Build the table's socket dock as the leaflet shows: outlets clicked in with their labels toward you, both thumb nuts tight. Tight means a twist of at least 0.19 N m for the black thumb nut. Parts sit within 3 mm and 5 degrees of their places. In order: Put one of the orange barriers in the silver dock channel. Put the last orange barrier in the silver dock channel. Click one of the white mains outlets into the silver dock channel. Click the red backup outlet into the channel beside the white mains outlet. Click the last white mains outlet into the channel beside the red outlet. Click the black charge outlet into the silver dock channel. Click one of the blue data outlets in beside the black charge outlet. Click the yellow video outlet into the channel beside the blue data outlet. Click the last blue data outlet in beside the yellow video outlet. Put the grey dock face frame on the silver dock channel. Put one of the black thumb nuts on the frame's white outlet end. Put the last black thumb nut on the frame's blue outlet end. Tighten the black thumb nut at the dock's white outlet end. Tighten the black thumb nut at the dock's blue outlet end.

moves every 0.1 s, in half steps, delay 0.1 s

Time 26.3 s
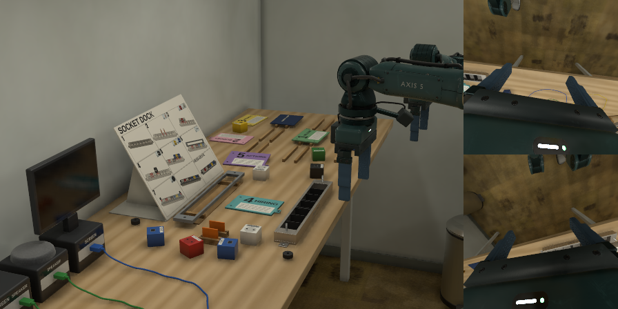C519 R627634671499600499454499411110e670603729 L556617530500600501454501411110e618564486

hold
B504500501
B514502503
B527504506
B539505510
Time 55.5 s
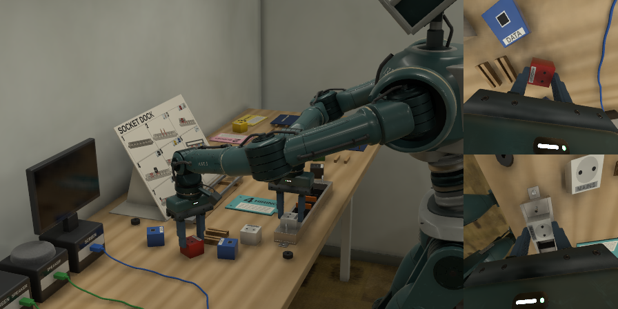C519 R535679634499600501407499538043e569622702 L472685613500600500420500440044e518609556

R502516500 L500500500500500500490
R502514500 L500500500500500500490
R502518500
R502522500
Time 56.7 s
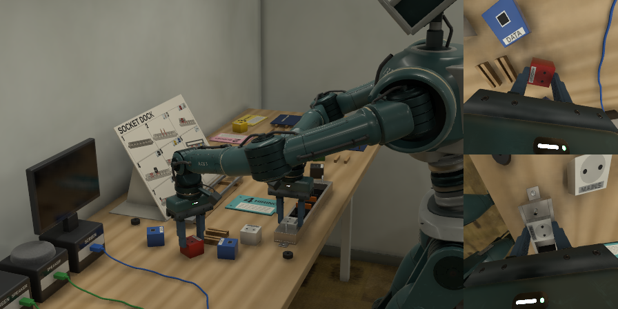C519 R535682634500600501407499538043e569623701 L472685613500600500420500440043e518609556

hold
hold
R502498500498500500500
hold
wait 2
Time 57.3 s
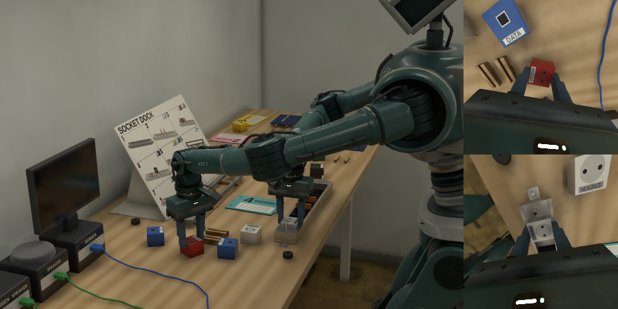C519 R535682634500600500407499538043e569623702 L472685613500600500420500440043e518609556

hold
R502498500500500498514
R502498500500500498512
hold
hold
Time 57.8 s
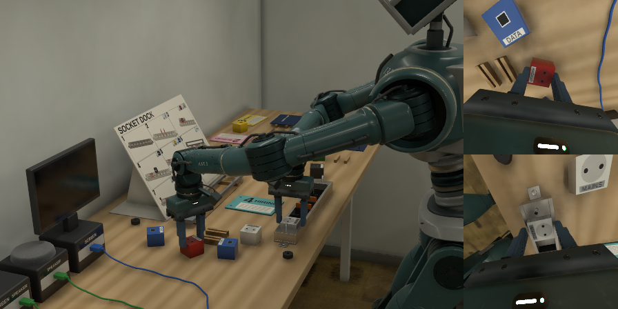C519 R535682634500600501407500538055e569623702 L472685613500600500420500440043e518609556

R498486500 L500490500
R500464502 L502472500
R505450520 L510450504500504500500
R514450551500498500500 L523432513500510500500
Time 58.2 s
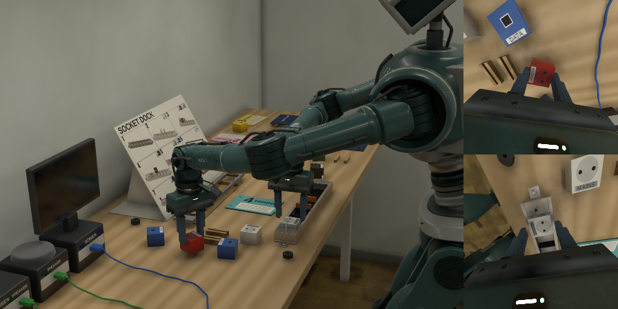C519 R535677635500600500407500538055e568621702 L473681613500600500420500440043e518608555

R522462579500494500500 L547432526500520500500
R530482599500494500500 L572452537500532500500
R533496608500494500500 L590474546500540498500e498486498
R533498610500494498500 L596490548500542498500e498494506
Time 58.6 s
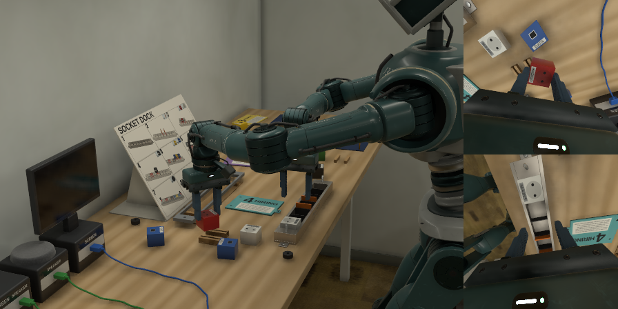C519 R541670653500600500406500534055e575617718 L485668619499600500410499456043e517603551

R533498610500494498500 L598498550500542498500e495498518
R531500608500494500500 L598500550500542498500
R531500608500494500500 L598498550500542500500
R533498610500494498500 L598500550500542500500
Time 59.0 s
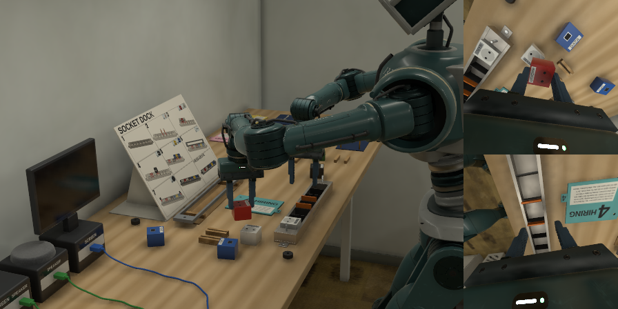C519 R548670678500600500405500530055e592613736 L507667630500600500401500487043e517602554

R533498608500494498500 L598500550500542500500
R533500608502494498500 L598498548500542498500
R531498608502494500500 L592498546500540498500
R531498610500494500500 L584500542500536500500
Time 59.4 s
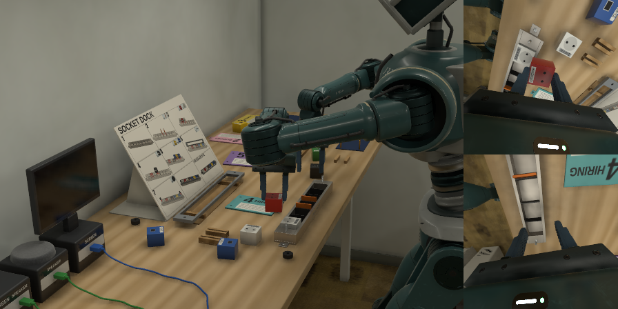C519 R556669702500600500403500525055e612608748 L529667640500600500402500520043e515604564

R531498610500494498500 L565508533500528500500
R531498608500494498500 L539516522500518500500
R531498604500494500500 L520520511500510498500
R530500597500494500500 L508520502
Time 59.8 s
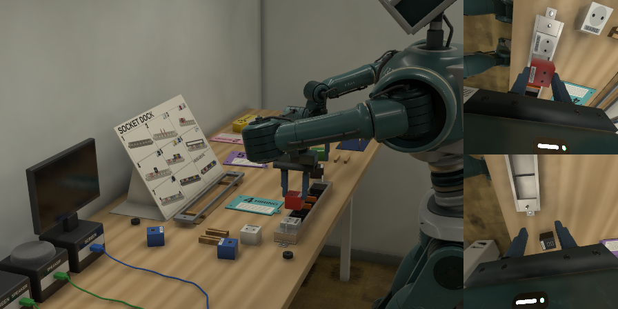C519 R564669726500600500402501521055e631602753 L541669646500600500407500538043e516606575

R524500585 L500516500500500500500e500502500
R519500569500496500500 L498510500e500498502
R512498545
R507500518 L500502500
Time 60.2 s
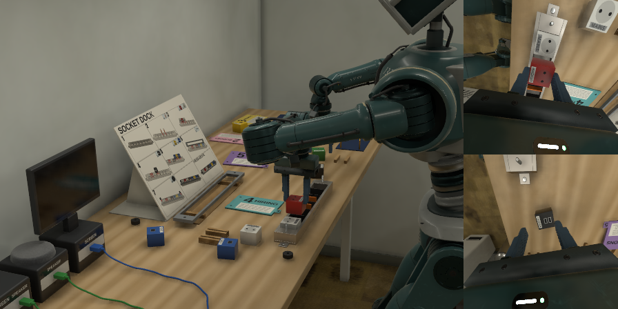C519 R569669743500600499402500517055e642598753 L542672647500600500408500538043e516607576

R502500504
hold
hold
L500502498
L498506498502500500500
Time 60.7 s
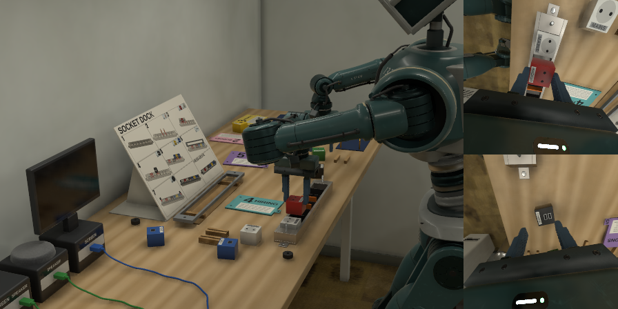C519 R569669745500600499402500517055e643598753 L542672647500600500408500538043e516607576

L498510498
L500514498
L500514500
L500514500
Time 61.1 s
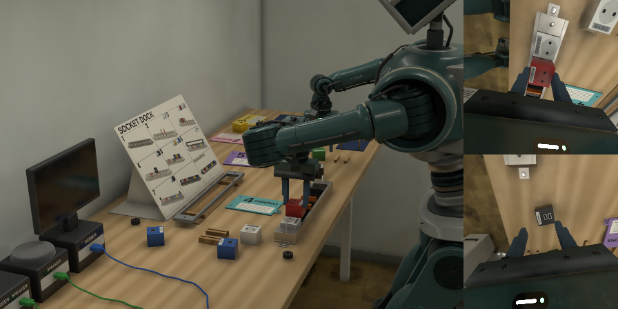C519 R569669744500600500402500517055e643598753 L541675646500600501408500538043e517608575

L500512500
L500510500
L500508500
L500506500
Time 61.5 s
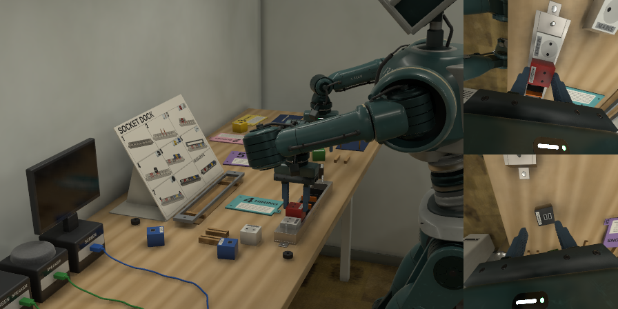C519 R569669744500600499402500517055e643598753 L541677646500600501408500538043e517610575

hold
L500502500
hold
hold
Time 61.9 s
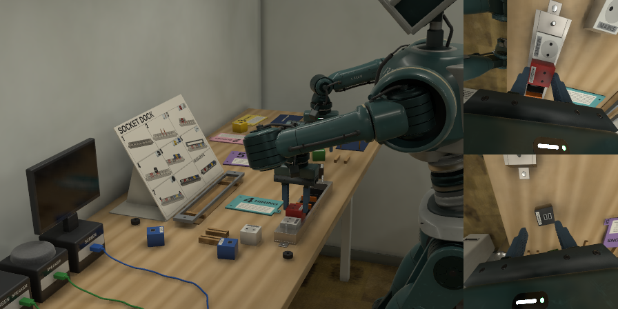C519 R569669744500600499402500517055e643598753 L541678646500600501408500538043e517610575

hold
L500504500
L500508500
L500512500
L500512500
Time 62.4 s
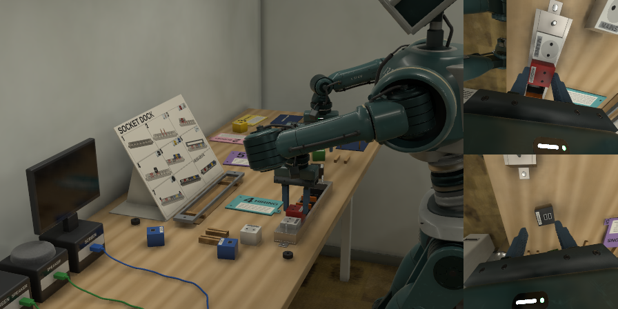C519 R569669744500600499402500517055e643598753 L542679646500600501408500538043e517611575

L500514500
L500514500
L500514500
L500516500
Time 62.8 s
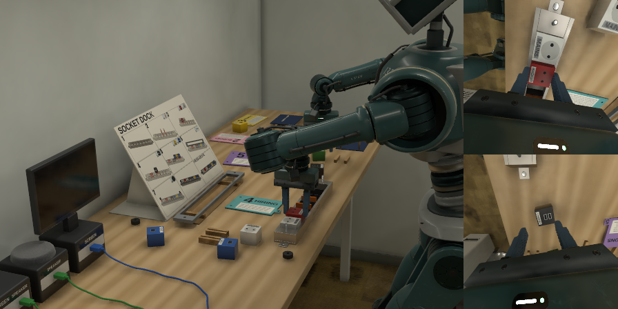C519 R569668744500600500402500517055e643598753 L542681646500600501408500538043e517612575

L500520500
L500522500
L500520500
L500520500
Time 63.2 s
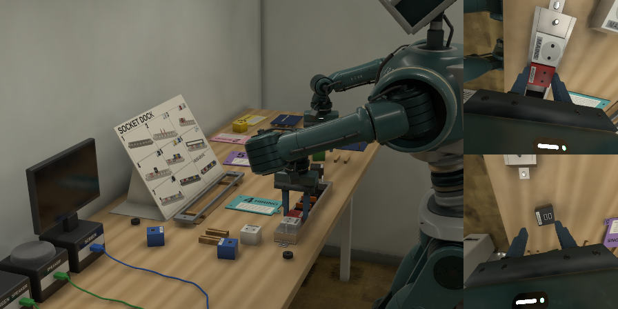C519 R569669744500600500402500517055e643598753 L542683646500600501408500538043e518613575

L500526500
L498500500500500500500
hold
hold
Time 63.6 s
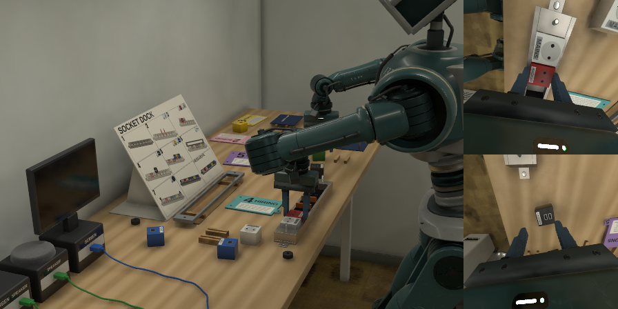C519 R569669745500600499402500517055e643598753 L542683646500600500408500538043e518613576

hold
hold
hold
L500500500
L500498500
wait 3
L500498500500500500523
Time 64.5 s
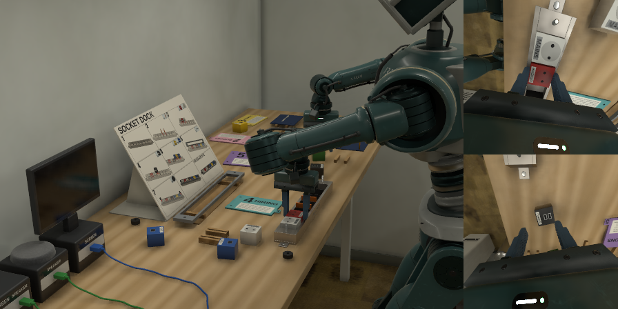C519 R569669745500600499402500517055e643598753 L542683646500600500408500538043e518613576

hold
hold
hold
hold
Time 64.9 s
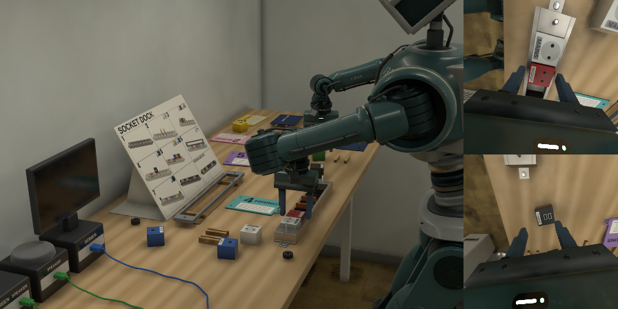C519 R569669744500600500402500517055e643598753 L542683646500600500408500539066e518613576

hold
L500486500
L498464498500498500500
L486450491500482500500
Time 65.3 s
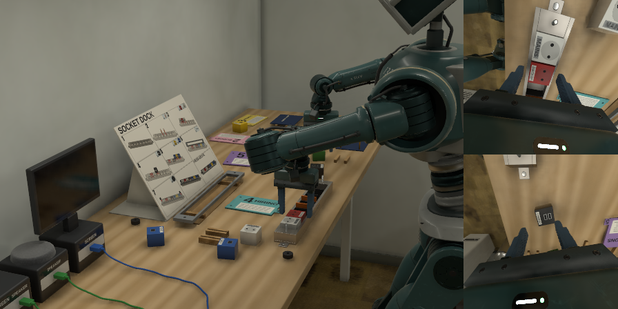C519 R569669744500600499402500517055e643598753 L541680646500600500408500538066e518612576

L469452481500454500500
L455464472500432500500
L447482466500422500500
L446496466500418500500e502498454
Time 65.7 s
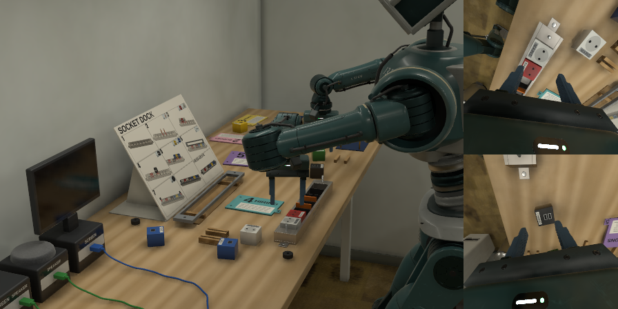C519 R569669744500600499402500517055e643598753 L534671642500600501400500500066e516608569

L444500463500416500500e504498458
L442500465500416500500e504496458
L444500463500418500500
L446500466500422500500
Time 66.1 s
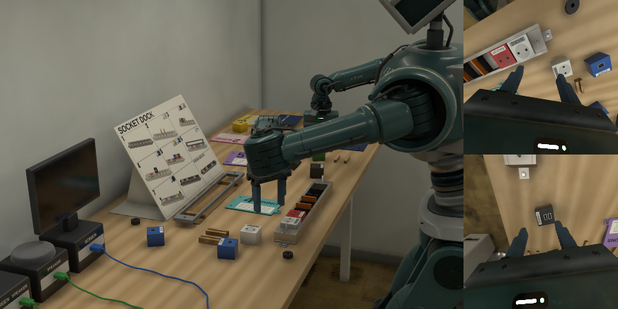C519 R569669744500600499402500517055e643598753 L521671634500600500420500440066e517608560

L451502470500428500500
L461508476500444500500
L475516485500462500500
L486522491500478500500
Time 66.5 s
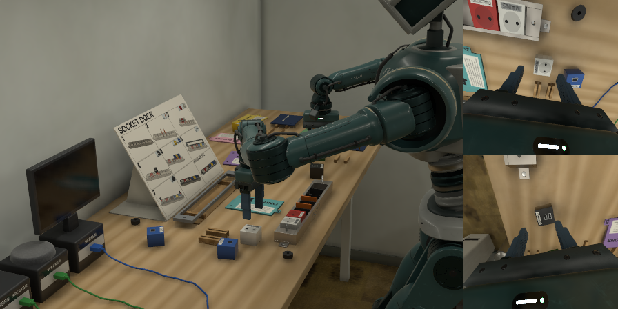C519 R569669744500600499402500517055e643598753 L511672628500600501457501410066e518609553

L494520496
L500514500
L502508500
L500506500
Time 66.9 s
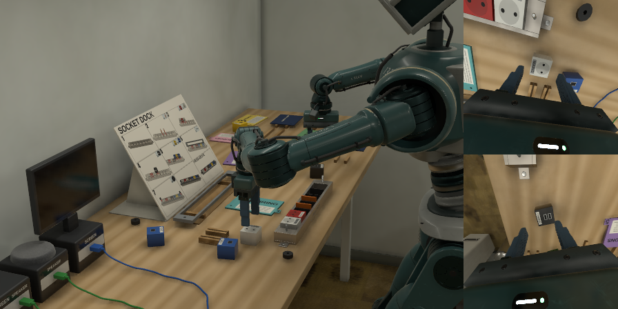C519 R569669744500600500402500517055e643598753 L510676628500600501463501407066e519611553

L500502500
hold
hold
L500500500
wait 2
L500512500
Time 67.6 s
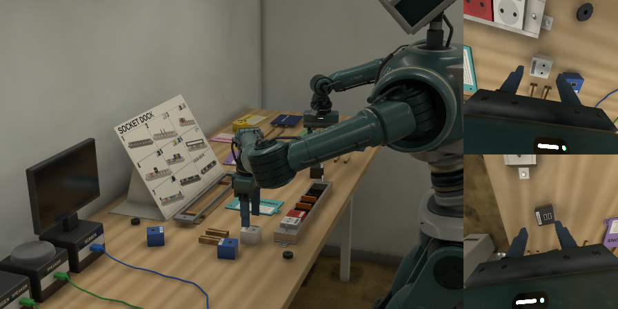C519 R569669744500600499402500517055e643598753 L510676628500600501463501407066e519611553

L502524500498500502500
L502530500
L500530502
L500524500
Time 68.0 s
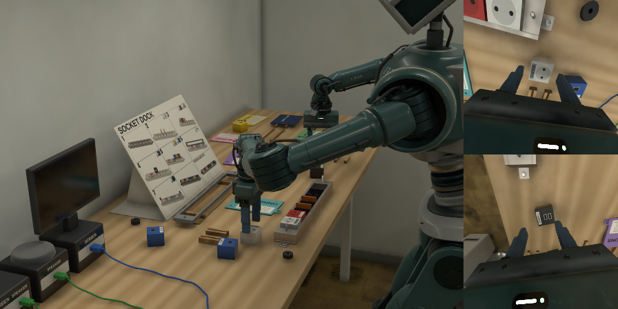C519 R569669744500600499402500517055e643598753 L510681628500600500463500407066e519613553

L500516500
hold
L500502500
hold
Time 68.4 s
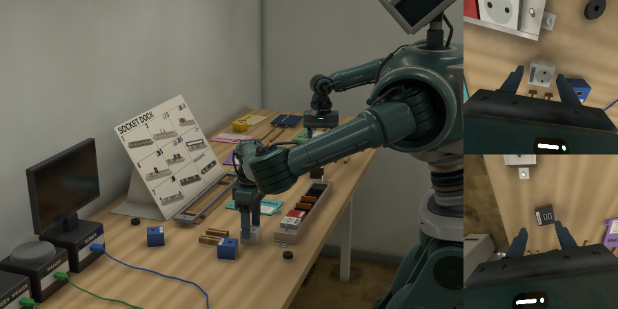C519 R569669744500600499402500517055e643598753 L510685628500600500463500407066e520615554

L500500500
R500500500500500500511 L500500500500500500460
L500500500500500500460
L500500500500500500460
L500500500500500500460
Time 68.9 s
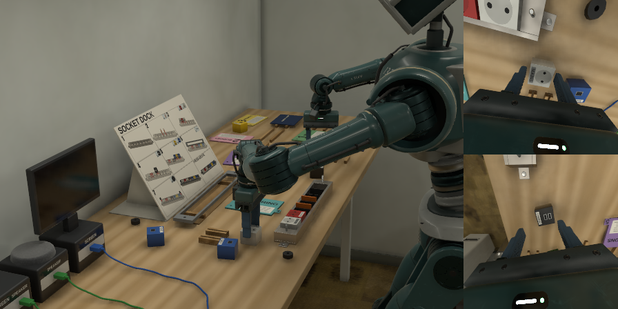C519 R569669744500600499402500517066e643598753 L510685628500600500463500407051e520615554

L500500500500500500460
L500500500500500500490
R498504500 L500496500500500500490
R490520496 L500478502500500500490
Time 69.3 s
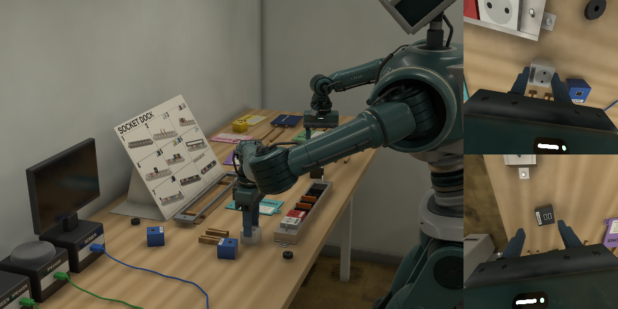C519 R569669744500600500402500517066e643598753 L510685628500600500463500407043e520615554

R484534493 L504458504500506500500e492476500
R488532495502498500500 L517438515500522500500e488464507
R498522500 L533426530500542500500
R500512500 L552442546500566498500
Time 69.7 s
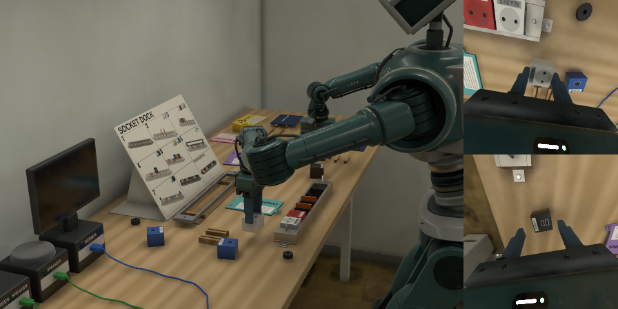C519 R567675744501600500401501516066e639600753 L513674630499600500452500412043e518610554

L564468555498582498500
R500502500 L567486559498588500500
L567494559500588498500
R500500500 L569498559500588498500
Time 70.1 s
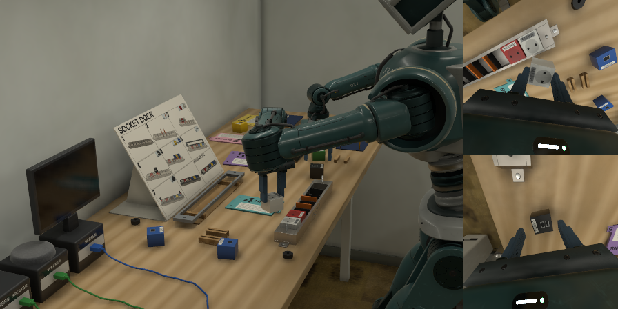C519 R567676744500600500401500516066e639601753 L527667642499600500410499457043e516607565

L567498559502586498500e501492570
L562500555502580500500
L552502546500570500500
L537510532500550500500
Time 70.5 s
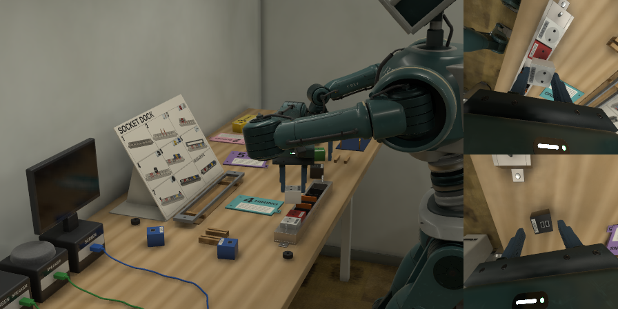C519 R567676744500600500401500516066e639601753 L542667654500600500402500519043e517606581

L521520519500530500500
L512522509502514498500
L504518504
L498512500500500500500
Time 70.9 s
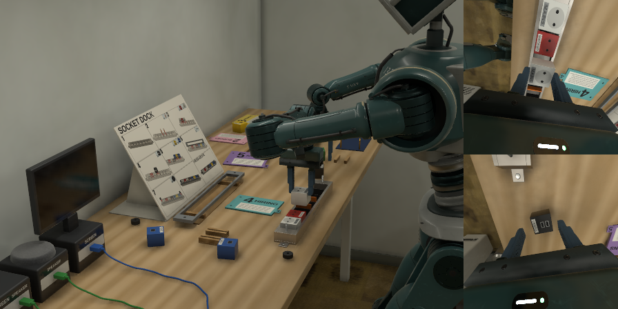C519 R567676744500600500401500516066e639601753 L546671657501600501408500539043e518608587

L500506500
hold
hold
hold
R500512502 L500504498
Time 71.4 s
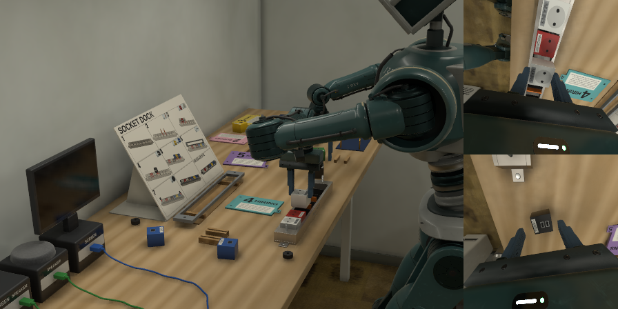C519 R567676744500600500401500516066e639601753 L546672658500600500408500538043e519609587

R498524504498502500500 L500506498
R498530504 L500510498
R498530502 L500514500
R500524502 L500516500
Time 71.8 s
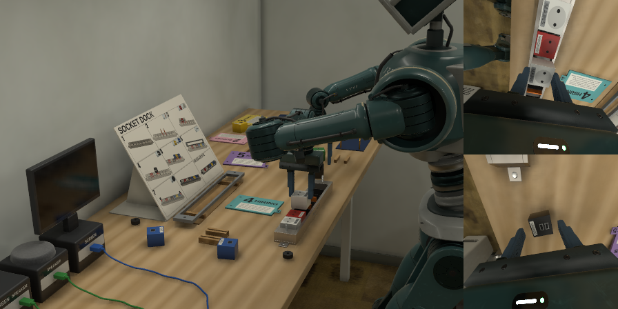C519 R567680744500600499402500517066e638602752 L546673657500600500408500538043e519610587

R500516500 L500514500
L500512500
R500502500 L500510500
L500508500
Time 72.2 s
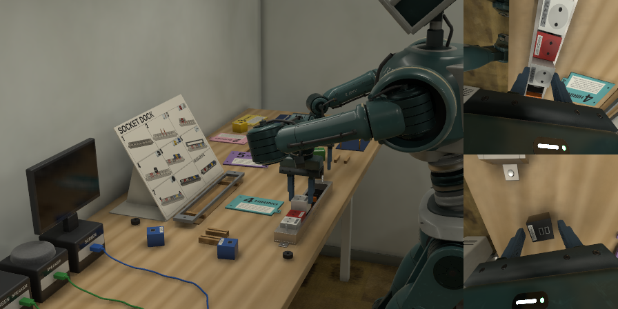C519 R567684744500600499402500517066e637604752 L546677657500600500408500538043e519611587

L500506500
L500504500
hold
hold
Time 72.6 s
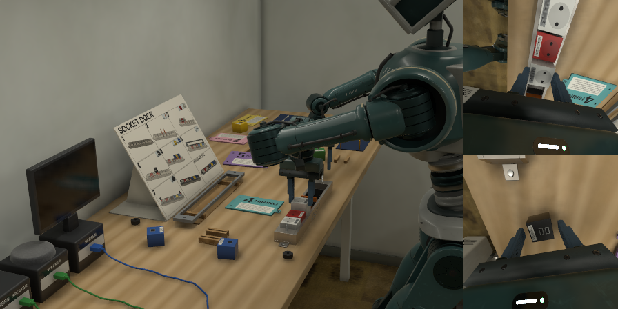C519 R567684744500600500402500517066e637604752 L546678657500600500408500538043e519612587

hold
R500500500500500502460 L500502500
R500500500500500502460 L500506500
R500500500500500500460 L500510500
R500500500500500500460 L502512500
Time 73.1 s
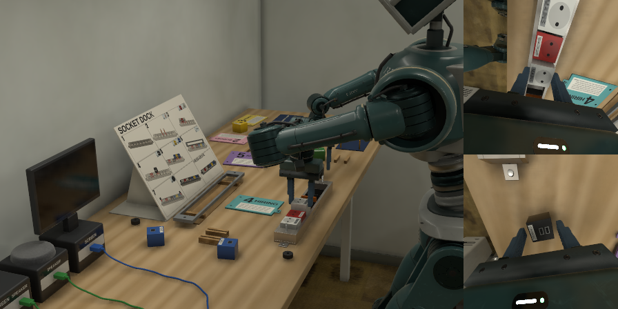C519 R567684744499600500402500517057e638603752 L546679657500600500408500538043e519612587

R498500500500500500460 L502514500
R500500500500500500490 L502514500
R500500500500500500490 L502514500
R500500500500500500490 L502514500
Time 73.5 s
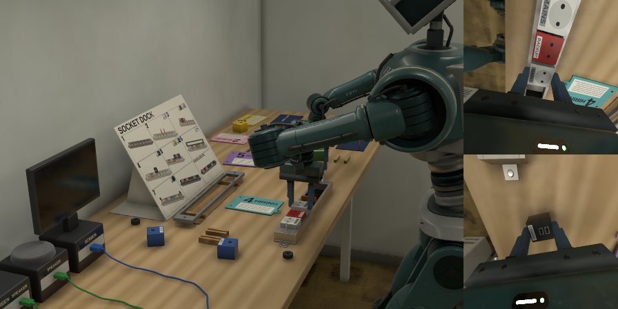C519 R566684744500600500402500517043e637603752 L546681657500600500408500538043e520614587

L502518500
L502522500
L502522500
L502520500502500500500
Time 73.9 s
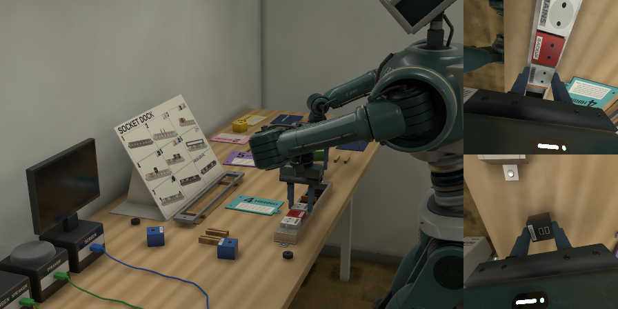C519 R567684744500600500402500517043e637603752 L546683657500600500408500538043e520615587

L502524500
L502528500
L500500500
hold
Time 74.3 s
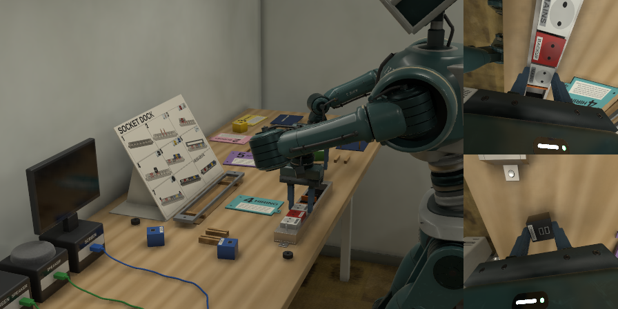C519 R567684744499600500402499517043e637603752 L546683657499600501408499538043e520615587

hold
hold
hold
hold
L502500500
